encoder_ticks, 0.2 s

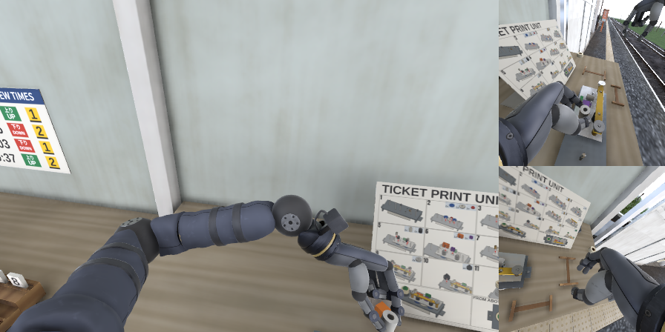R joints 115 70 -86 121 81 -88 55, 486 -294 1134, 0 0 -100, 100 -9 0, 36, tips 15 21 125, 23 72 125, 6 73 125, -10 40 66, -21 39 59. L joints 60 48 -57 116 93 -52 37, 459 31 1013, -38 -59 -71, -83 56 -1, 7, tips 15 -32 124, 15 -62 125, 7 -45 63, -10 -42 56, -22 -42 51. Torso joints 667. Base. Head 38 26. Camera 134 57 1410, 70 55 -45, 62 -79 -1
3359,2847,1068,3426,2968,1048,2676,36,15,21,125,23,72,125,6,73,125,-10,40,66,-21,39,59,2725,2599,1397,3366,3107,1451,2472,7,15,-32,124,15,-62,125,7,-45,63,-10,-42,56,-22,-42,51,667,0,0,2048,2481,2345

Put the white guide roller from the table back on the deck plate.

3359,2847,1068,3427,2968,1048,2676,37,15,21,124,23,72,125,6,73,125,-10,40,66,-21,39,59,2680,2592,1385,3338,3096,1478,2417,0,16,-47,119,18,-47,120,7,-45,63,-11,-42,56,-22,-42,51,667,0,0,2048,2481,2345
